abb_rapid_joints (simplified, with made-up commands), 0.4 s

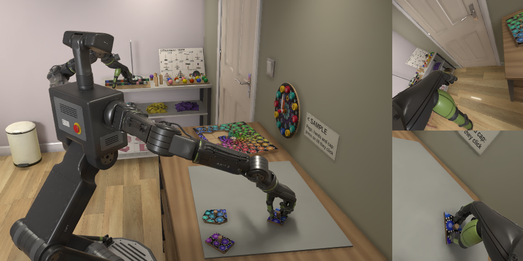R joints 69 114 -95 66 129 -39 -33, 190 -787 32, 0 1 -100, 86 -50 -1, 25, tips 15 26 124, 23 66 125, 6 67 126, -10 40 66, -21 39 59. L joints 88 67 -53 125 79 -99 53, 411 269 235, 0 0 -100, -100 0 0, 96, tips 15 12 123, 21 -106 124, 4 -106 125, -13 -107 122, -28 -104 102. Torso joints 366. Base. Camera -719 -1185 748, 70 59 -40, 64 -77 0
T_ROB_R: MoveAbsJ [68.6,114.4,-94.7,66.3,128.8,-38.8,-33.3], v10, fine, tool0;
T_ROB_R: g_MoveTo 25.4;
T_ROB_R: Set_thumb [14.7,26.4,124.4];
T_ROB_R: Set_index [23.2,66.4,125.1];
T_ROB_R: Set_middle [5.8,67.1,125.5];
T_ROB_R: Set_ring [-9.9,40.4,66.2];
T_ROB_R: Set_little [-21.3,38.8,59.2];
T_ROB_L: MoveAbsJ [88.1,66.7,-52.5,125.3,78.8,-99.0,52.9], v10, fine, tool0;
T_ROB_L: g_MoveTo 96.0;
T_ROB_L: Set_thumb [15.1,12.0,123.1];
T_ROB_L: Set_index [21.1,-105.7,124.2];
T_ROB_L: Set_middle [4.0,-106.2,125.3];
T_ROB_L: Set_ring [-12.5,-106.9,121.5];
T_ROB_L: Set_little [-28.1,-104.4,102.2];
Set_torso [366.4];
Set_base [0.0,0.0,0.0];

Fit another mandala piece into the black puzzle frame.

T_ROB_R: MoveAbsJ [68.6,114.4,-94.8,66.3,128.7,-38.8,-33.3], v10, fine, tool0;
T_ROB_R: g_MoveTo 12.0;
T_ROB_R: Set_thumb [14.8,34.5,124.5];
T_ROB_R: Set_index [23.4,58.8,125.3];
T_ROB_R: Set_middle [5.9,58.4,125.6];
T_ROB_R: Set_ring [-10.0,40.0,65.8];
T_ROB_R: Set_little [-20.8,38.8,58.6];
Set_base [0.0,-0.1,0.0];
